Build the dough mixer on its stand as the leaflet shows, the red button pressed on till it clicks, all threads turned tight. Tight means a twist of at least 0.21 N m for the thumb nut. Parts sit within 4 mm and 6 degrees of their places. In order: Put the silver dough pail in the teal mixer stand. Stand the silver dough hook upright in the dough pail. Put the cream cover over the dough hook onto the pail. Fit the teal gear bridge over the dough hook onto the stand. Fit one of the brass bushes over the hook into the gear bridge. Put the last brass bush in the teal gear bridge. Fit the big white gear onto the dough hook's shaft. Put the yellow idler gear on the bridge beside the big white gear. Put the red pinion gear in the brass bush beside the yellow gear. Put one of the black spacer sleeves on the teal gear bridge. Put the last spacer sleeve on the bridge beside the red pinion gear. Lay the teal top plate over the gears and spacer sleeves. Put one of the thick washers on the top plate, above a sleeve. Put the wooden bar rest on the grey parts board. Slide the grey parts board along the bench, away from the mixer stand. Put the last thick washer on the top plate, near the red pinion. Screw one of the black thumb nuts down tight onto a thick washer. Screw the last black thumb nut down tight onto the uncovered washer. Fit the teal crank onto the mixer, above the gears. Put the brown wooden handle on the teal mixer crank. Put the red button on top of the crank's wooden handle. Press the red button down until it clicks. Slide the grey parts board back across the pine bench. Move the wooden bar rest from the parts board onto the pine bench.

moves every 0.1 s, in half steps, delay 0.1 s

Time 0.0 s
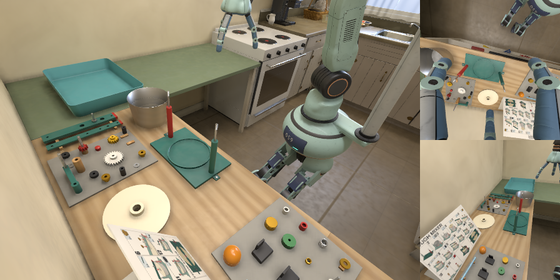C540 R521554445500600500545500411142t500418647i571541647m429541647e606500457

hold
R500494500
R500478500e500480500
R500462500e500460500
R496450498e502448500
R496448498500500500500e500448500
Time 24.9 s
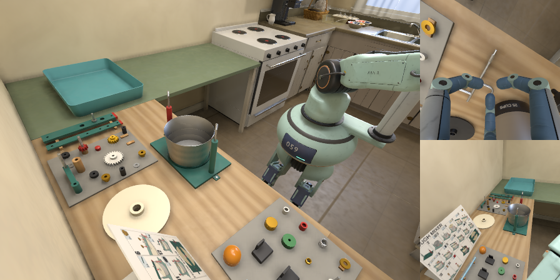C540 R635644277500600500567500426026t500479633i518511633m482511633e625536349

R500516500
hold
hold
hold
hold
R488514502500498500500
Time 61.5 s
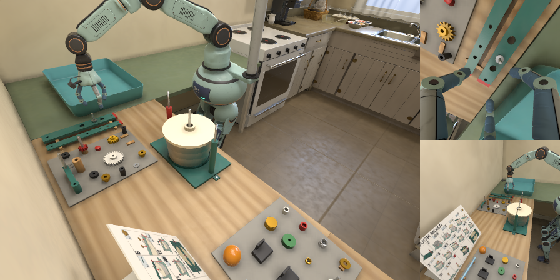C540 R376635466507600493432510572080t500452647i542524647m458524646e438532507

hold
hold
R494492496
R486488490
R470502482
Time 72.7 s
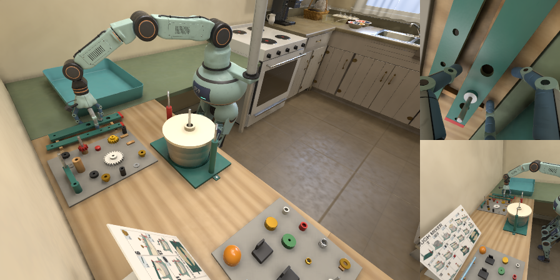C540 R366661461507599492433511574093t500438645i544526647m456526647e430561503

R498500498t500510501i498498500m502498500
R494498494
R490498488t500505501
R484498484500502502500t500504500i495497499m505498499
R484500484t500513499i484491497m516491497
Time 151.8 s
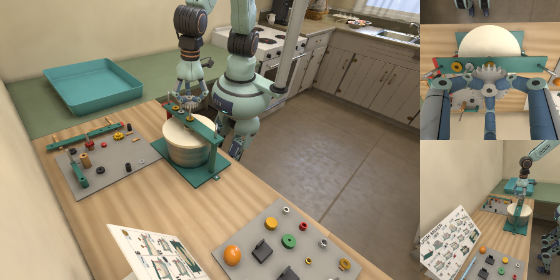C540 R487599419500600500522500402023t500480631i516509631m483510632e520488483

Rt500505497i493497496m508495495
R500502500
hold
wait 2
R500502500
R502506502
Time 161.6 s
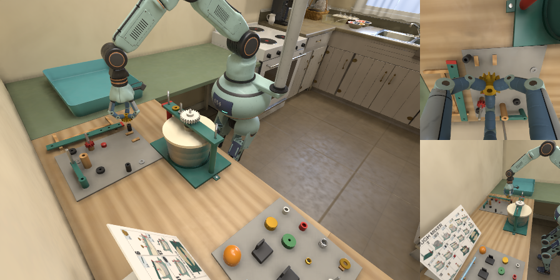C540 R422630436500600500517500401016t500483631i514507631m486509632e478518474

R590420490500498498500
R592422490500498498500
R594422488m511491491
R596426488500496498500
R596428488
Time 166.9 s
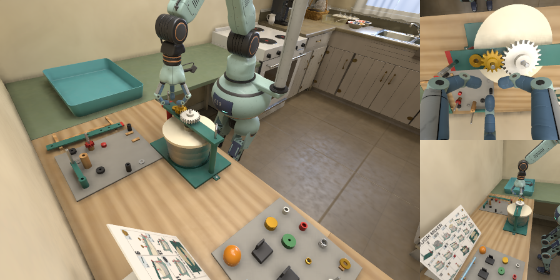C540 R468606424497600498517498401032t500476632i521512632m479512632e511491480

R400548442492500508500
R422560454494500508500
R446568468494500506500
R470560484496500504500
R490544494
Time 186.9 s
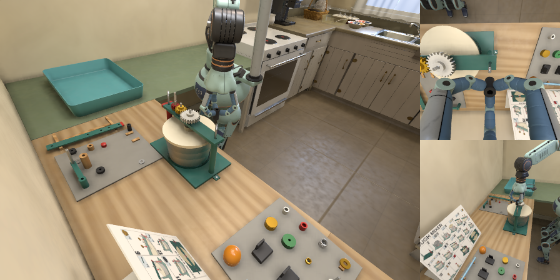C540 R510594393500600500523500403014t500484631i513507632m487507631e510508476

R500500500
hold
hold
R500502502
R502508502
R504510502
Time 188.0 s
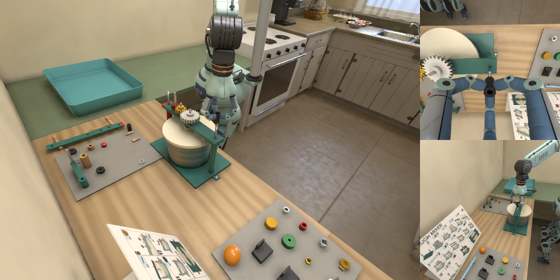C540 R511597394501600500522500402014t500484631i513507632m487507631e510508476

R504512502
R502510502
R500508500
R500506500
R500506500
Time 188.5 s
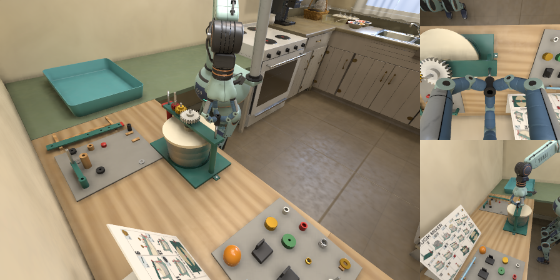C540 R511600394501600500522500402014t500484631i513507632m487507631e510508475

R500508500
R500510500
hold
R500502500
hold
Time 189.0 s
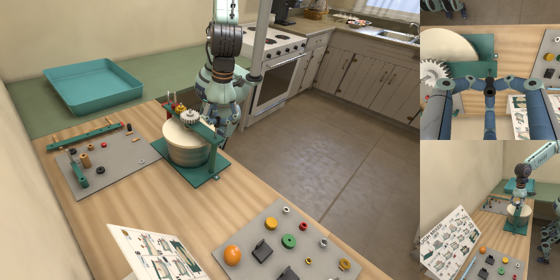C540 R511602394501600500522500402014t500484631i513507632m487507631e510509475

hold
R500512500m510494494
R500526500
R500538500
R500544500
R500540500
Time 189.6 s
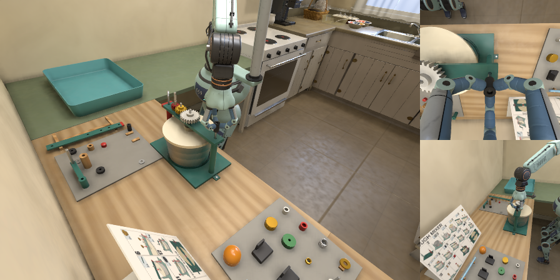C540 R511608394501600501522500402014t500484631i513507632m487507631e510511473

R500532500
R500522502
R500514500
R500506500
hold
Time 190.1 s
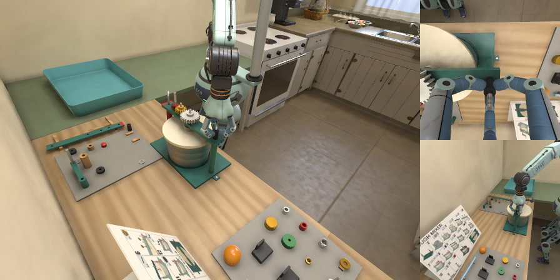C540 R511615394501600500522500402014t500484632i513507632m487507631e510513471

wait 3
Rt500504498i494496496m505497497
R500498500t500500499i499500500m501500500
Rt500498500i502501500m498501500
R500494500t500496500i504502500m496502500
R500482500t500493501i506504500m494504500
R500466500t500494500i506504500m494504500
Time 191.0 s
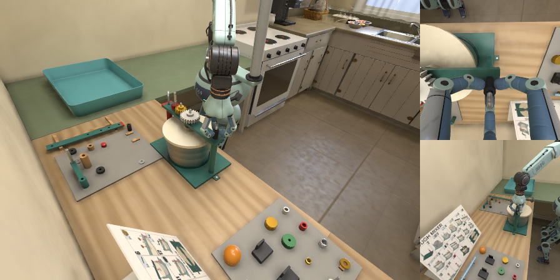C540 R511614394501600500522500402020t500481632i516508632m484509632e510513471

R496446502i504503500
R488428506t500499500
R462424522
R432434540m500500501
R408464554
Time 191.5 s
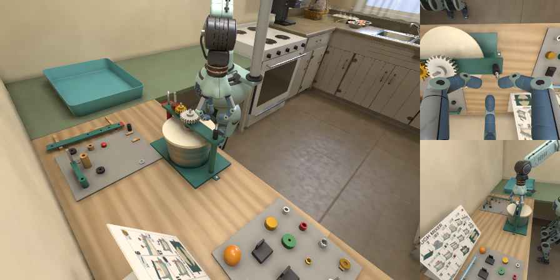C540 R505597397501600500522500402032t500476632i521512632m479512632e508506477

R396496560
R394516562
R396524562
R396530562
R398534560502498502500
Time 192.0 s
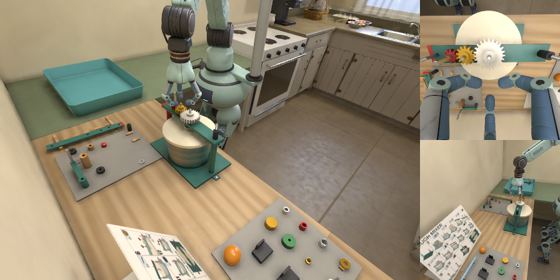C540 R477598414502600500522500402032t500476632i521512632m479512633e497498489

R396538560
R398540560
R398542562
R400544560
R402546558
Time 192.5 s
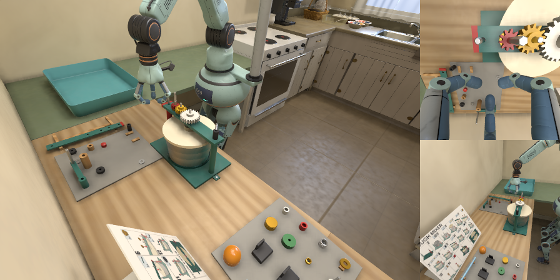C540 R449609431501600501523500403032t500476632i521512632m479512633e485499494

R402550558
R404554556500500502500
R408560556
R414570552
R426580544
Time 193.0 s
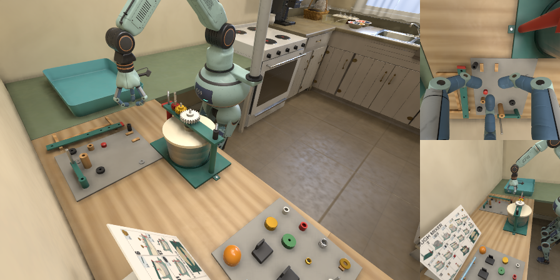C540 R423624447501600500523500403032t500476632i521512632m479512633e470506495

R448588530
R472586516
R490566506
R498544502
R500522500
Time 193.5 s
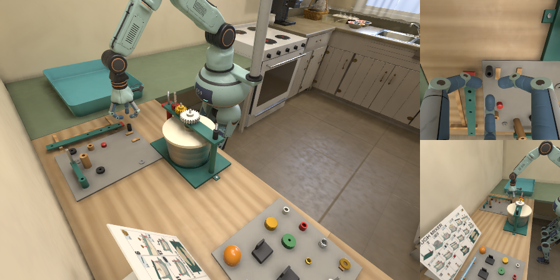C540 R413646453501600501523500403032t500476632i521512632m479512633e457520492

hold
hold
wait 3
R500512502
R500526502
R500540500498500502500
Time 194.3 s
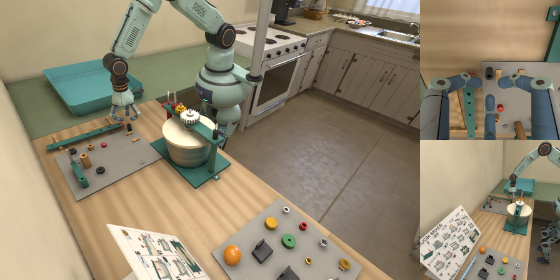C540 R413647453500600501523500403032t500476632i521512632m479512633e457521491

R500546500
R500538500
R500528502
R500518500
R500510500
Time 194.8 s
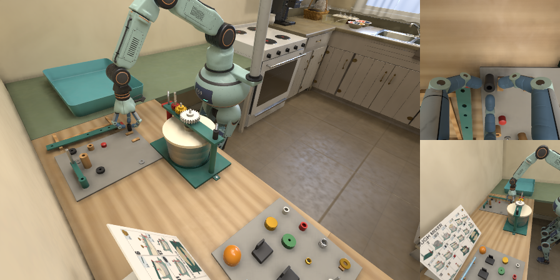C540 R413657453500600500523500403032t500476632i521512632m479512633e454527489

R500504500
hold
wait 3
Rt500505500i496498500m505497499
Rm505497499
Rm504497500
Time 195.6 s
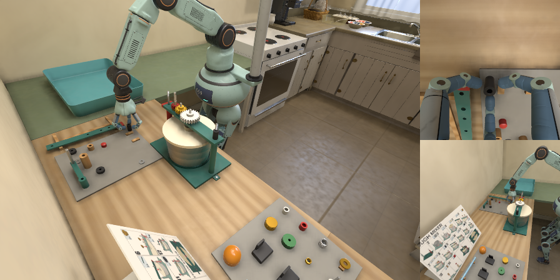C540 R413659453500600500523500403028t500479632i519511632m481511632e453528488

Rt500503500i496498500m504498500
Rt500503500i496498500m504498500
Rt500503500i496498500m504498500
Rt500504500i496498500m504498500
Rt500500499i498499499m502499499
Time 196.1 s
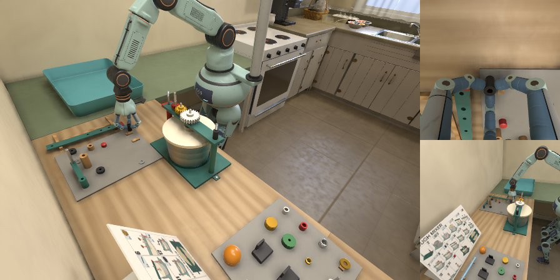C540 R413659453500600500523500403017t500483633i514508633m486508633e453528488

Rt500504497i494496495m506496495
Rt500507494i490494491m511493491
R500496500t500509494i488493491m512493490
R500488500t500507496i491495495m509495494
R502474500t500505497i493496496m507496495
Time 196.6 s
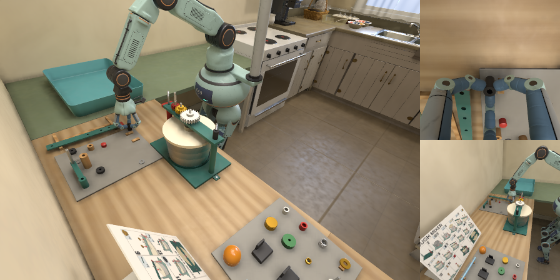C540 R413658453500600500523500403015t500484631i513507631m487507631e453528488

R506456498
R518436496
R536420494
R552406490
R564398488m508495495
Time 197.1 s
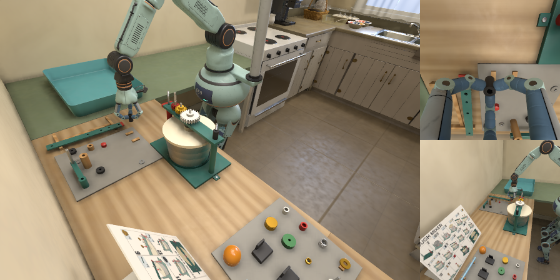C540 R418642452499600499523500403015t500484631i513507631m487507631e460517492

R572394486502502498500t500506497i491495495m509494494
R574394486t500507496i490495494m510494493
R576396484500500498500t500508495i490494493m511493492
R578396484
R580396484
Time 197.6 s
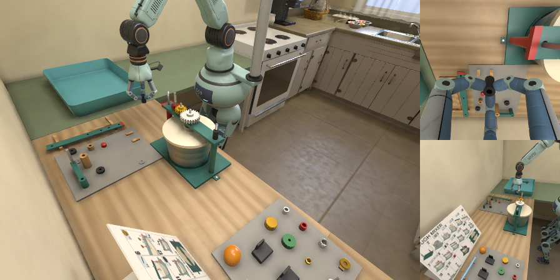C540 R441610447499600499522500403014t500484632i513507631m487508632e482495503

R582400484
R580414484
R576436486
R558470488
R528510494
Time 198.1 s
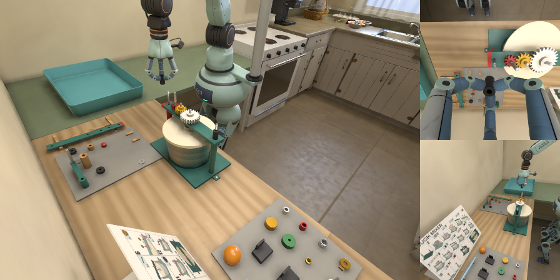C540 R460591444499600499522500403014t500484632i513507631m487508632e494487511

R506524496t500507496i492496495m509493494
R500514498t500505497i494497496m507494495
R500504500
hold
hold
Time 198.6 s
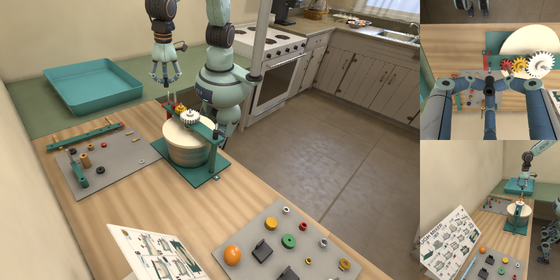C540 R462594443500600500522500403014t500484632i512507631m487508632e495487510

hold
R500502502
R502506502500500502500
R504510502
R506510504500500502500
R504510504500500504500
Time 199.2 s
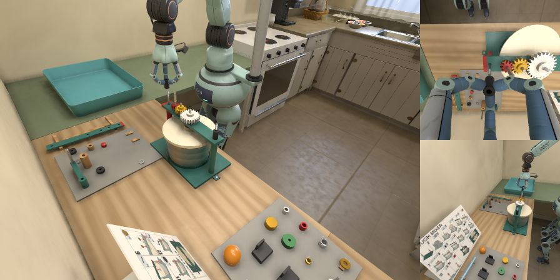C540 R462596444499600500522500403014t500483632i512507631m487507632e495487510

R504510504
R504510504500500502500
R502508502
R502508500500500502500
R502508500
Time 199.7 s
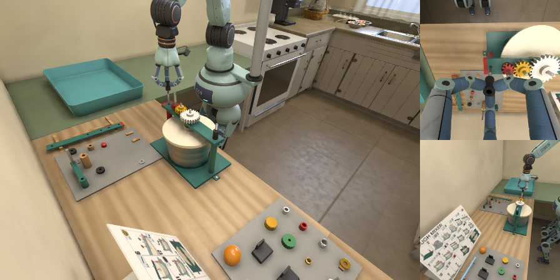C540 R463598445496600500522500402014t500483632i512507631m487507632e495487510

R502506500
R500506500
R500506500
R500508500i495496497m506493495
R500510500
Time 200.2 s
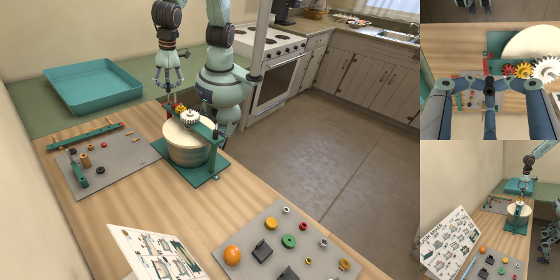C540 R463600445496600500522501402014t500483632i512507631m487507632e495488509

hold
hold
hold
R500512500t500507496i494496496m508493494
R500526500
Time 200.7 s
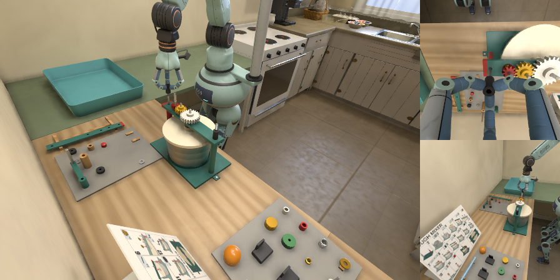C540 R463601445496600500522500402015t500483632i512507631m487507632e495488509

R500540502
R500546502t500508495i493495495m509493493
R502540502m510492493
R502532502t500509494i492494494m511492491
R502522502500500498500
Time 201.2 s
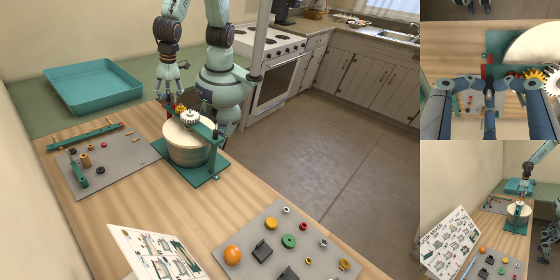C540 R463612445496600500522501402014t500484632i512507631m487507632e492491503

R500516502
hold
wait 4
Rt500504497i496497497m506495496
R502498502t500501500i499500500m501500500
R502496502t500498500i502501500m498501500
